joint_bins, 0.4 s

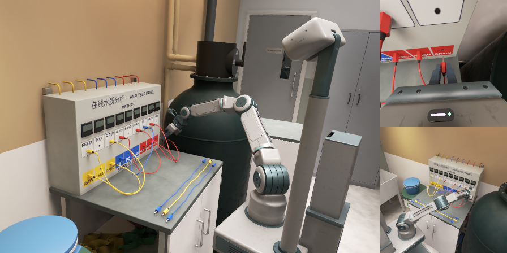R joints 45 51 48 75 -27 31 -18, 776 -166 96, 61 15 -77, 25 -97 1, 14. Torso joints 446. Base. Camera -225 942 605, 57 -77 -28, -79 -61 7

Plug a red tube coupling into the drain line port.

127 133 128 126 126 127 126 0 128 128 128 128
